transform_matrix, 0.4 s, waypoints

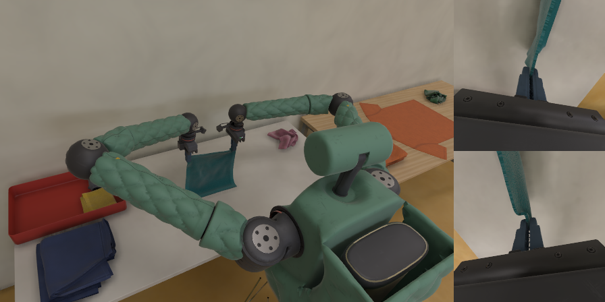R 718 -65 1022, 0 -1 -100, 100 1 0, 4. L 716 186 1035, -1 0 -100, -100 -1 1, 3. Base. Camera -257 600 1990, 64 -41 -65, -48 -88 9
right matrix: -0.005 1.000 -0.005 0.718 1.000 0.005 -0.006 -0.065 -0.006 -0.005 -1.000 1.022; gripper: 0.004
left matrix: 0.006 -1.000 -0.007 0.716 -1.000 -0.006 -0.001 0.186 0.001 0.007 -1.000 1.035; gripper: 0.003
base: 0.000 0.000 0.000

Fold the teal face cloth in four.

right matrix: -0.007 1.000 0.000 0.761 1.000 0.007 -0.006 -0.065 -0.006 0.000 -1.000 0.980
left matrix: 0.006 -1.000 -0.003 0.759 -1.000 -0.006 -0.001 0.187 0.001 0.003 -1.000 0.993; gripper: 0.000
